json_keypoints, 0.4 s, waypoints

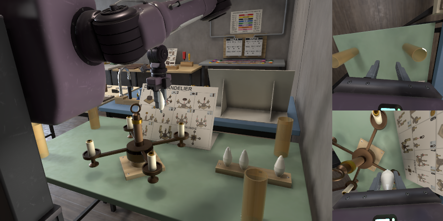R 467 -131 1021, -1 -1 -100, 97 -24 -1, 33. L 511 405 1018, 0 0 -100, 96 -26 0, 46. Base. Camera -360 -500 1308, 87 36 -33, 37 -93 -5
{"right": {"points": [468.2, -130.2, 1140.6, 440.8, -124.6, 1020.9, 492.4, -137.4, 1020.3]}, "left": {"points": [511.2, 404.7, 1138.2, 542.8, 396.3, 1018.1, 478.8, 413.8, 1018.3]}, "base": [0.0, 0.0, 0.000]}

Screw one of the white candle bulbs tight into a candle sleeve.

{"right": {"points": [482.1, -31.8, 1154.6, 458.3, -38.9, 1035.0, 501.9, -27.2, 1034.2]}, "left": {"points": [511.1, 404.9, 1138.1, 542.7, 396.6, 1018.0, 478.7, 414.1, 1018.2]}, "base": [0.1, 0.1, 0.000]}
